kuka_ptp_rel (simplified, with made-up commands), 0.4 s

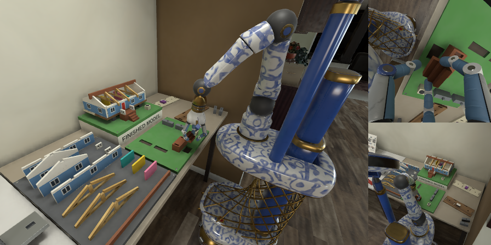R joints -94 17 -58 135 23 35 21, 308 207 87, 6 1 -100, 100 -3 6, 44, tips 0 -26 145, 29 13 146, -29 13 146. Torso joints 512. Base. Camera 52 821 558, 39 -77 -51, -87 -48 7

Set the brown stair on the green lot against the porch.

PTP_REL {A1 8.63, A2 6.59, A3 10.37, A4 0.34, A5 9.95, A6 -5.82, A7 -8.85}
GRIP(29.7)
